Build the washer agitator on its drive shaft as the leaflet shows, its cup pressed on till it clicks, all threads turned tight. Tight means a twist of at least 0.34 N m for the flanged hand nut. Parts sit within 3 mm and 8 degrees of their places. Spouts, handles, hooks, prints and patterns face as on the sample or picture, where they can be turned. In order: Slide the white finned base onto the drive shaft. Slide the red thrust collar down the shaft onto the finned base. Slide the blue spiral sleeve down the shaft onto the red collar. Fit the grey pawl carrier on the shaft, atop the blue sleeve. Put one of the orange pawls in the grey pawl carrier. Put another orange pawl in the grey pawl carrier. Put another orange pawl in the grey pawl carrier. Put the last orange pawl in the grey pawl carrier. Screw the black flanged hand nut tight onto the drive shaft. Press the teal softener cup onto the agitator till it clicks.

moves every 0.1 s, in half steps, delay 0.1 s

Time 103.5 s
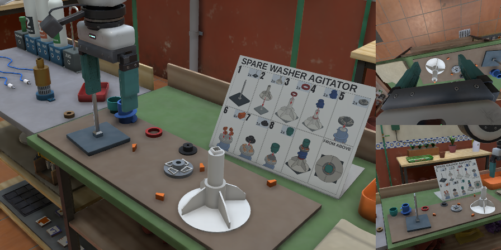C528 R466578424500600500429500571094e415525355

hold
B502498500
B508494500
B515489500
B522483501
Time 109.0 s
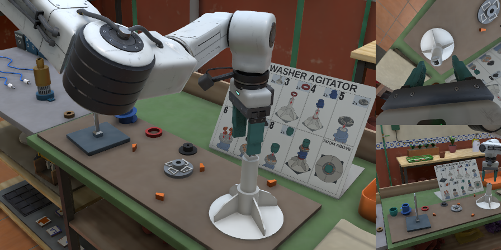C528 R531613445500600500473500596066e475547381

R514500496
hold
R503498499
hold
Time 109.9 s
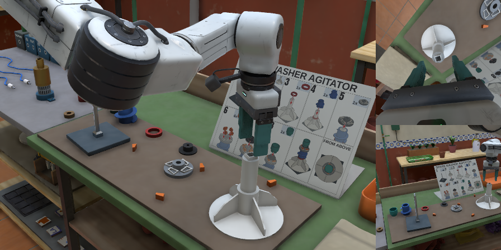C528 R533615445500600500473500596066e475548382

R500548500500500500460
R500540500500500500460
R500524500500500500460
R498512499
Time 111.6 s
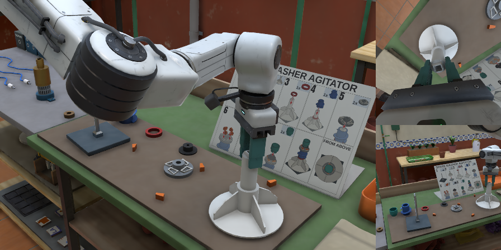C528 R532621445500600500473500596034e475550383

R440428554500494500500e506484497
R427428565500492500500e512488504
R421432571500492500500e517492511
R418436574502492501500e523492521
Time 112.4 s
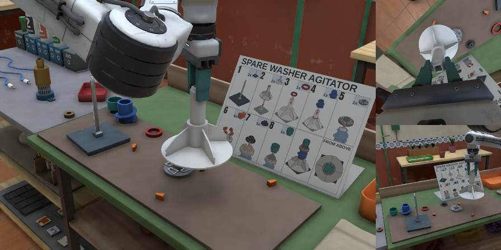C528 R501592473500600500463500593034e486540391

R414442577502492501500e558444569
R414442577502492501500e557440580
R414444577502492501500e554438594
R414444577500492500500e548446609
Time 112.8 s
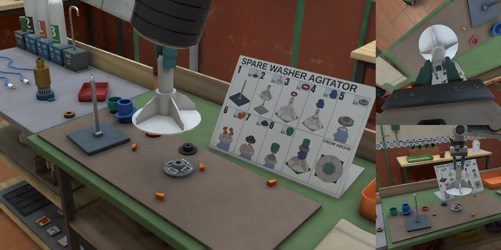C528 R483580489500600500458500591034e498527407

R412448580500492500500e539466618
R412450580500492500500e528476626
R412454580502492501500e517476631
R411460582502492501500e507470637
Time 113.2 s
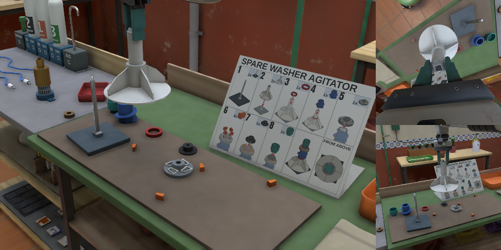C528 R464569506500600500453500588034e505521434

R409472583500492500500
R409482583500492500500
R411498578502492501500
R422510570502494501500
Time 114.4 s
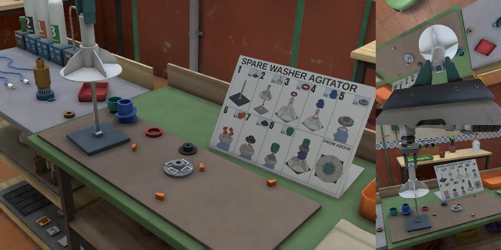C528 R435570533500600500445500584034e497521474

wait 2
R499508497
R500518496
R499528497e501512494
R500530500
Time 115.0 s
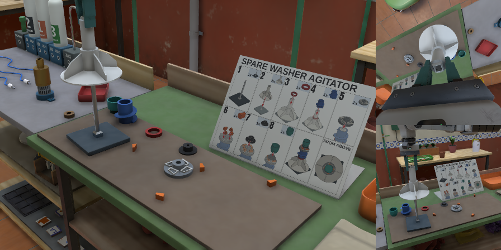C528 R435574532500600500445500584034e497523473

R500532500
R501536498
R500550500
R498566499
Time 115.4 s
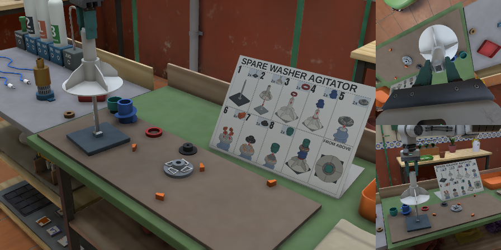C528 R435583532500600500445500584035e496528472

R500580500e491544491
R500588500e490544490
R501592498e488548489
R499592497e485548490
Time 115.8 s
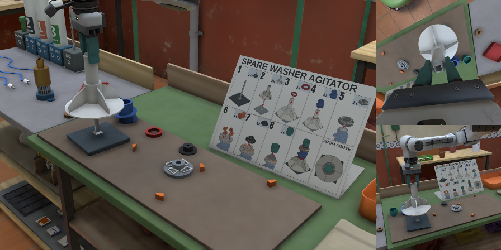C528 R435602532500600500445500584034e494539470

R498582499e486542493
R500566500e487532495
R500546500e491522495
R500528500
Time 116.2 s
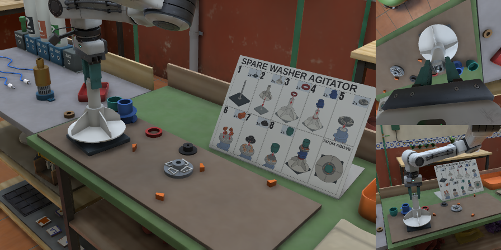C528 R435617532500600500445500583034e491546469

R500520500
R500516500
hold
hold
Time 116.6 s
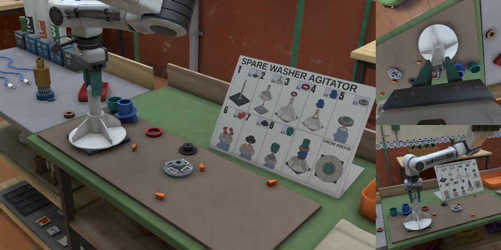C528 R435620532500600500445500584034e490548468

hold
R500502500500500500512
hold
hold
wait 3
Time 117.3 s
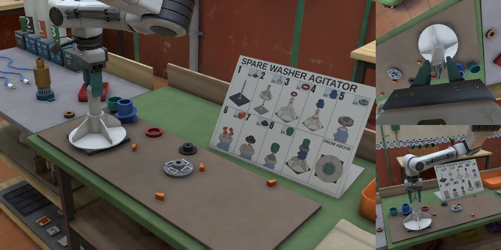C528 R435621532500600500445500584046e490548468

hold
hold
R501486498
R501468498
R500440500e512470507
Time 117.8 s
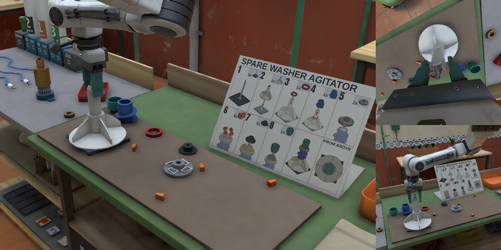C528 R435619532500600500445500584046e491547468

R502420501499500502532e516458508
R511426501496504507500e517462498
R524450501491512513500
R550490508487518520500
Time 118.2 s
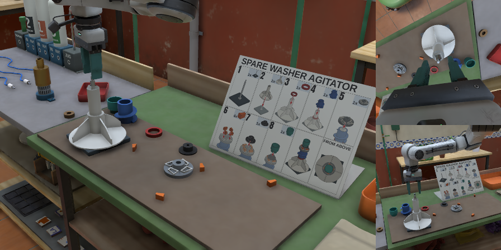C528 R437604532497600498447499585052e495540467

R572524513486524527500
R586552514484528535500
R589566516484530539500
R590574518486532540500
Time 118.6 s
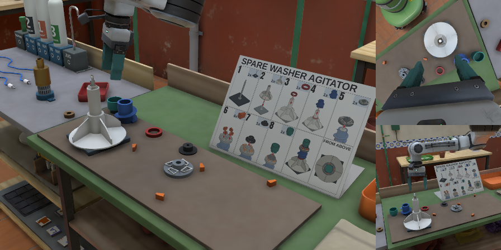C528 R452611535474596490463500593078e495545460

R585576518488532539500
R575576517492530536500
R562572515496526534500e471532532
R543562509498520526500
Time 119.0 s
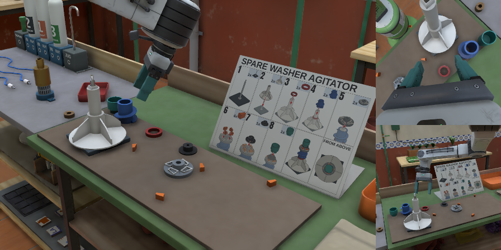C528 R469627539445583492485500599078e489554463

R522550505499514515500
R508532502499508506500
R504514502
hold
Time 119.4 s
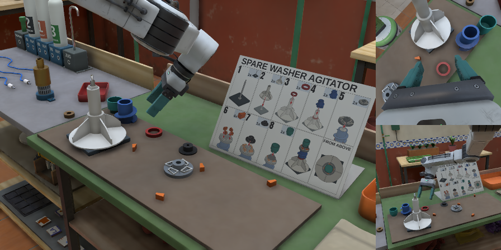C528 R473636540436576496494500600078e485557468

hold
R501500498
hold
hold
R497500505
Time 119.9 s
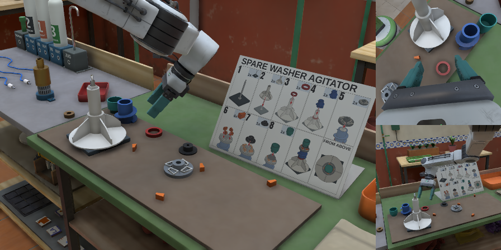C528 R473636540436577496494500600078e485557468

R497500510
R498500508
hold
R499498502
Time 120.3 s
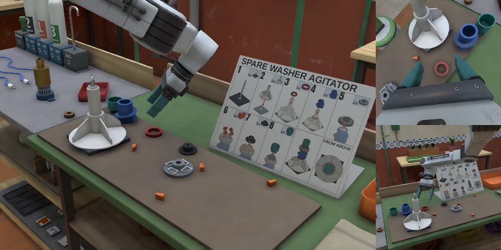C528 R473637541436577496494500600078e485557469

hold
hold
hold
R498510499
R498526499
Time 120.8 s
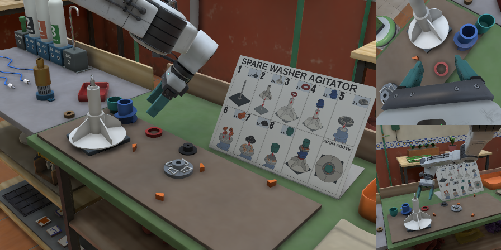C528 R473637542436577496494500600078e484557470

R499548502
R501562503
R499564502
R499556502500500500460
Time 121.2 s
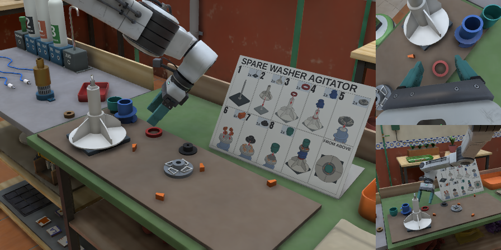C528 R473648542436576496494500600078e477561478

R500540500500500500460
R498526499500500500460
hold
R500502500501500498460
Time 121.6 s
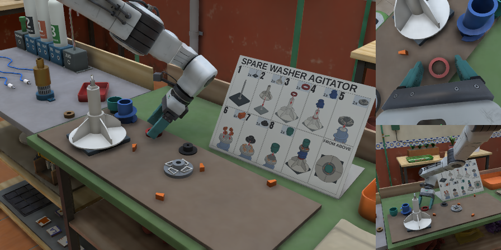C528 R473655542435576496494500600071e471562485

R502500501501500498460
R500500500500500500460
R499498502500500500490
R500498500500500500490
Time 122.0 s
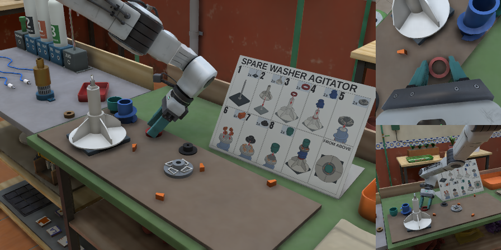C528 R473656542436577496494500600050e471562484

R501500498500500500490
hold
hold
R500484500
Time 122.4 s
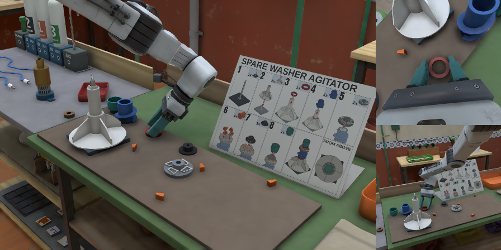C528 R473656542436577496494500600050e471562485

R500466500e538490459
R496442498500502500500e553484438
R492424498499506502500e555482430
R484406496499506502500e551480425
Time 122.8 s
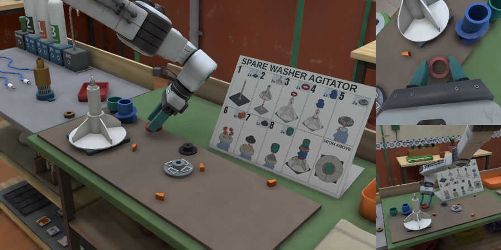C528 R472647542436577497495500600050e481559473

R472392494500506500500e549476424
R456384490500508500500e544474426
R438386485501508503500e535476430
R422392481501508503500e526480439
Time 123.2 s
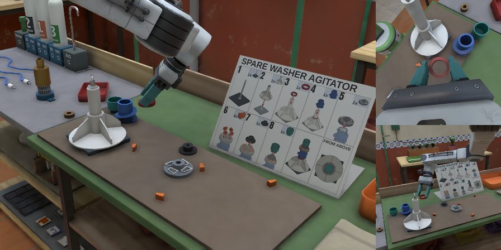C528 R465624540437577501501500600050e491554456

R407400480499508502500e517486450
R399412478499508502500e512490461
R395428476501508503500e506496472
R406452477501506503500
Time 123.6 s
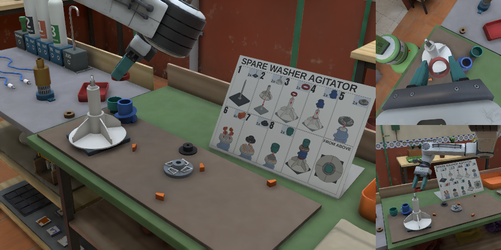C528 R446604536437577505507500600050e494551447

R427490484499504502500
R455524492499504502500
R478544495
R495542497
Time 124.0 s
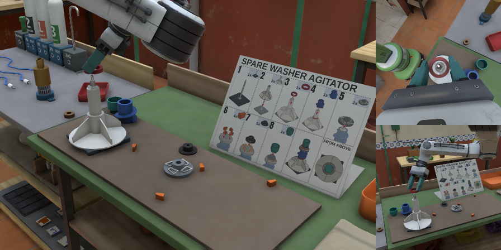C528 R432604533436576507511500599050e491556445

R500526500
hold
R500502500
hold
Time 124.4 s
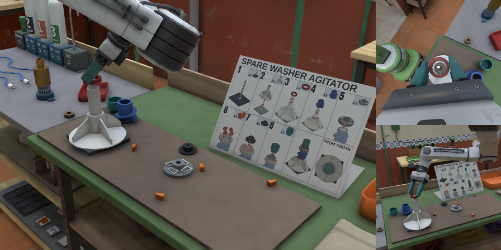C528 R432608533436576507511500599050e490558445

R500500500
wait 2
R500508500
R501516498
R498522499
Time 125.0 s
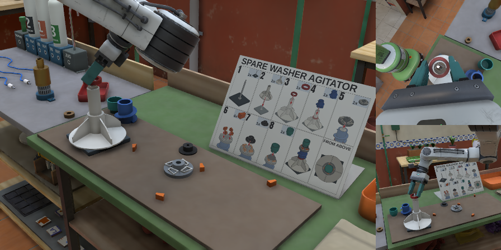C528 R432610532436576507511500599050e490558445

R498522499
R500518500
R502512501
R500506500
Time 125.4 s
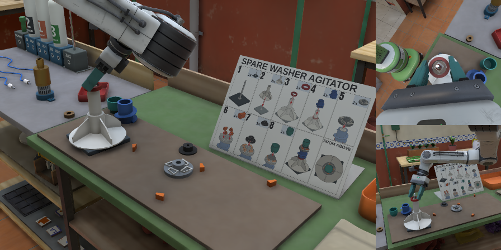C528 R432614533436576507511500599050e489560445

hold
hold
hold
R500490500
R500480500
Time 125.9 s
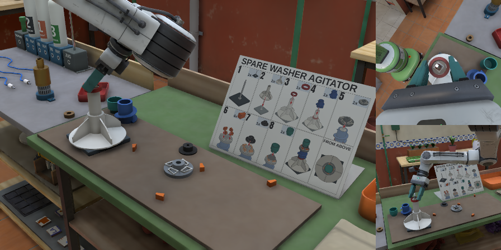C528 R432614532436576507511500599050e489560445

R500474500
R500474500e511484501
R500480500
R498488499
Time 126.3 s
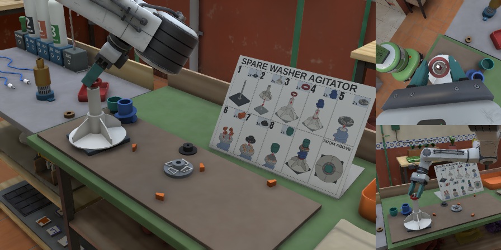C528 R432609533436577507511500599050e491557445

hold
hold
hold
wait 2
R500508500
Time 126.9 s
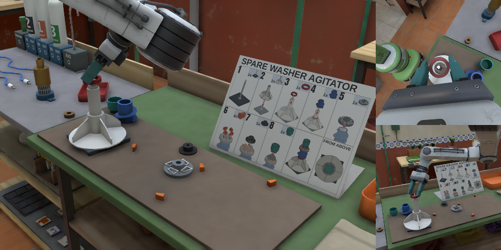C528 R432609532436576507511500599050e491557445

R501518498
R500522500
R500522500
R498518499
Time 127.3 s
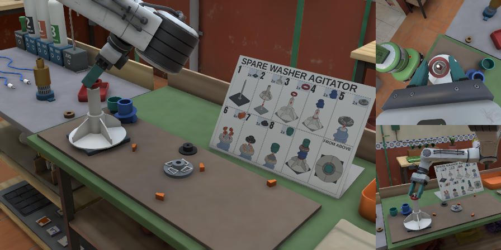C528 R432612532436576507511500599050e489559445

R500512500
R500506500501500498500
R500502500
hold
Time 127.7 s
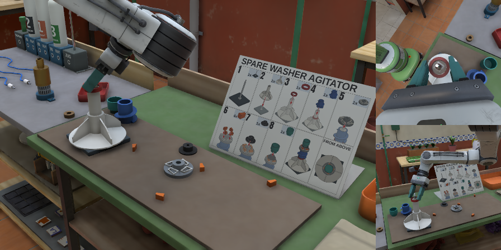C528 R432615532436577507511500599050e489560445

hold
R500490500
R500480500
R500472500
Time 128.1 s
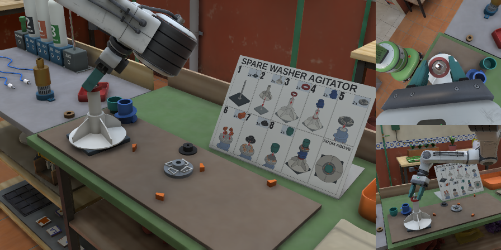C528 R432613532436577507511500599050e489559445

R500472500
R498480499
hold
R500496500
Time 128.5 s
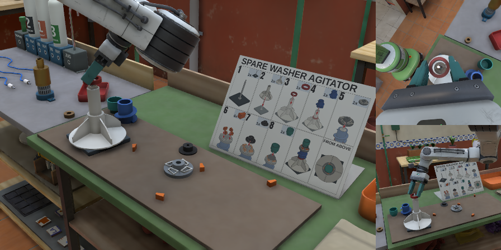C528 R432609532436577507511500599050e490558445

hold
hold
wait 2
R500508500
R500518500
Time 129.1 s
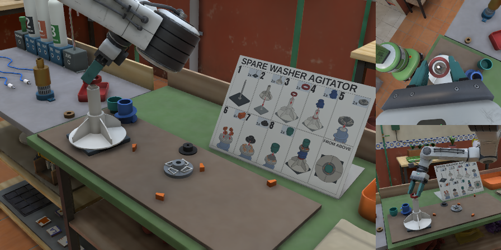C528 R432609532436577507511500599050e490558445

R500522500
R500522500
R500518500
R500514500
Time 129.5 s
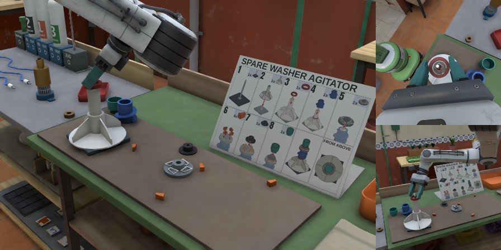C528 R432613533436577507511500599050e489560445

hold
hold
hold
R498508499
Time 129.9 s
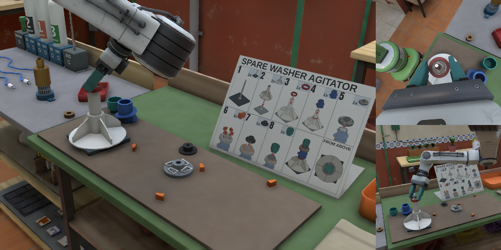C528 R432615533436577507511500599050e489560445

R499522497e497504501
R500542500e493512501
R502558501e486520504
R500564500e482524504
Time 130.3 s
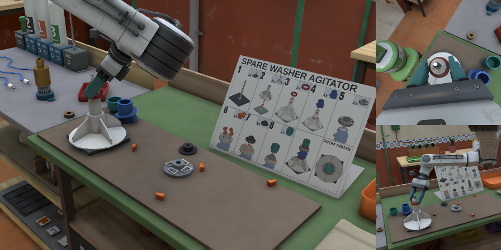C528 R432623532436577507511500599050e487563445

R500560500e482522504
R498546499e485516503
R500528500e492510502
R501514498
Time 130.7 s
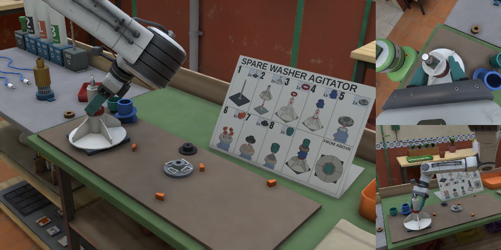C528 R432633533436577507511500599050e484566446

hold
hold
R501504498500500500512
hold
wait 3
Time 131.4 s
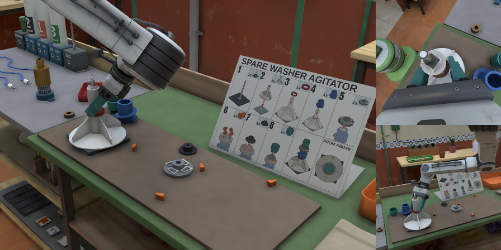C528 R432634532436577507511500599058e484567446

hold
hold
hold
R507488499
R517476498
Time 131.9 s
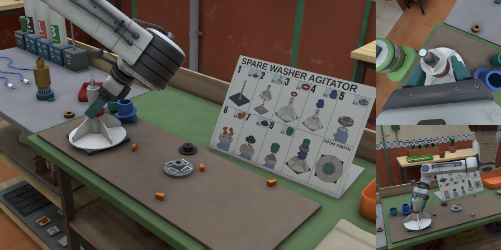C528 R433633532436577507511500599062e484566446

R529458497
R533440497500502500512
R528418499500504500500
R516400504500504500500e532456492
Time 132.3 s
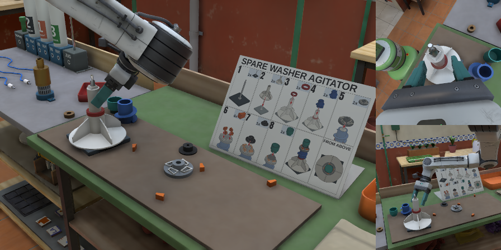C528 R439621532436577508513500599062e488561443

R513386509500506500500e534448500
R511384517499506502500e529448509
R512400529499506502500
R511424544500504500500
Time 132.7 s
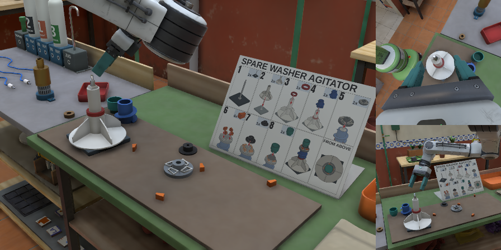C528 R442597536437577511517500599074e495551445

R512470563500504500500
R513514577499506502500
R517558579499506502500
R518586573502508501500e471526559
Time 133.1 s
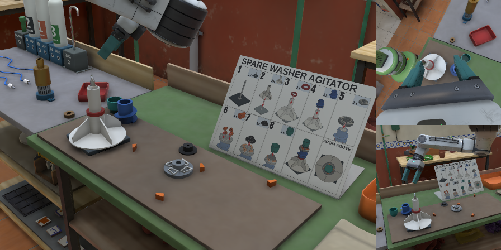C528 R445598551437576513521501598074e493550458

R517606561503508499500e467532553
R518612552501508498500
R515610544501508498500
R511600535501506498500
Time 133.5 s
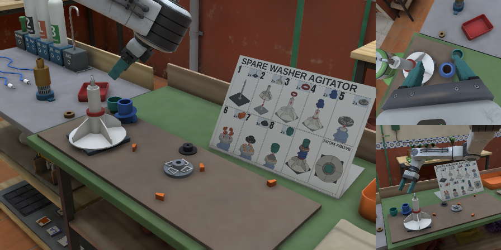C528 R448621563437576516526501597074e485557469

R508578520501504498500
R505556507501504498500
R504530502
R500512500
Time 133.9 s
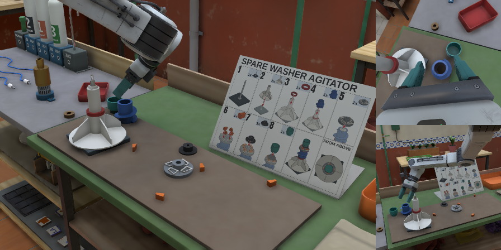C528 R449633565438576518528500596074e479562473

R500504500
hold
hold
hold
R498510499e500498504
